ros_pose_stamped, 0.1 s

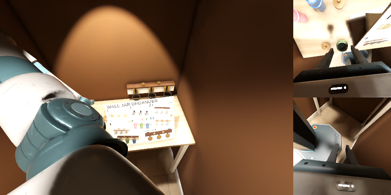R 188 -175 701, 18 56 -81, 98 -17 10, 30. L 130 539 947, 0 0 -100, 82 -57 0, 73. Base. Head 48 46. Camera 104 62 1651, 46 52 -72, 75 -66 0
right_pose: {position: {x: 0.1876, y: -0.1751, z: 0.7015}, orientation: {x: -0.718, y: -0.623, z: -0.265, w: 0.162}}
right_gripper: {position: 0.0301}
left_pose: {position: {x: 0.1304, y: 0.5390, z: 0.9472}, orientation: {x: 0.886, y: 0.464, z: 0.001, w: 0.001}}
left_gripper: {position: 0.0728}
base: {forward: 0.0000, left: 0.0000, turn_left: 0.000}
head: {pan: 0.844, tilt: 0.802}

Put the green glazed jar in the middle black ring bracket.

right_pose: {position: {x: 0.1875, y: -0.1752, z: 0.7015}, orientation: {x: -0.718, y: -0.623, z: -0.264, w: 0.163}}
left_pose: {position: {x: 0.1314, y: 0.5391, z: 0.9234}, orientation: {x: 0.886, y: 0.464, z: 0.001, w: 0.001}}
base: {forward: 0.0000, left: 0.0001, turn_left: 0.000}
